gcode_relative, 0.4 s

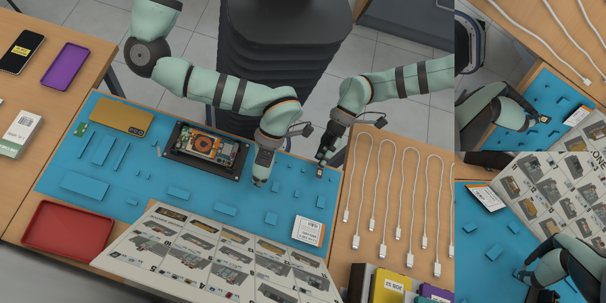R 454 -101 37, 0 0 -100, 92 -38 0, 6, tips 12 26 104, 13 53 105, 5 38 52. L 431 65 40, 86 -51 -6, 9 4 99, 0, tips 14 -35 104, 14 -44 105, 5 -38 52. Base. Camera 647 -244 724, -36 10 -93, 7 99 8

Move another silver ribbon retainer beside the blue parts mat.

T1 G91 G1 X0.0 Y1.0 Z-7.1 A0.0 B0.0 C0.0 S0.0
